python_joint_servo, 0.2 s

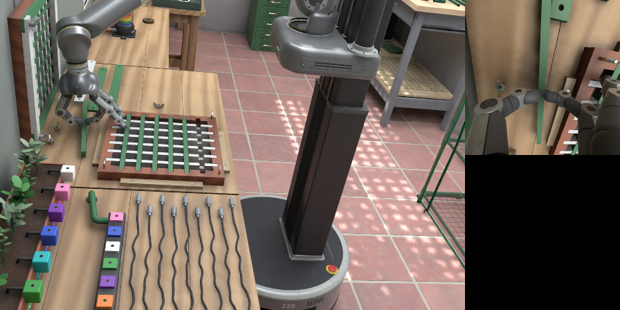R joints 17 86 58 61 -90 81 -172, 721 117 807, -8 -1 -100, -99 -12 8, 5, tips 0 -16 158, 30 112 167, 0 12 160, -30 113 166. Torso joints 850. Base. Camera 512 1468 1600, -16 -83 -54, -99 10 13
arm.servo_j([0.289, 1.502, 1.009, 1.072, -1.568, 1.412, -3.007])
arm.gripper.move(0.005)
arm.move_thumb(0.000, -0.016, 0.158)
arm.move_index(0.030, 0.112, 0.167)
arm.move_middle(0.000, 0.012, 0.160)
arm.move_ring(-0.030, 0.113, 0.166)
torso.move(0.850)
base.move(0.000, 0.000, 0.000)

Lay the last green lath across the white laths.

arm.servo_j([0.290, 1.500, 1.009, 1.076, -1.568, 1.411, -3.004])
arm.gripper.move(0.000)
arm.move_thumb(0.000, -0.013, 0.157)
arm.move_index(0.030, 0.107, 0.170)
arm.move_middle(0.000, 0.008, 0.158)
arm.move_ring(-0.030, 0.107, 0.170)
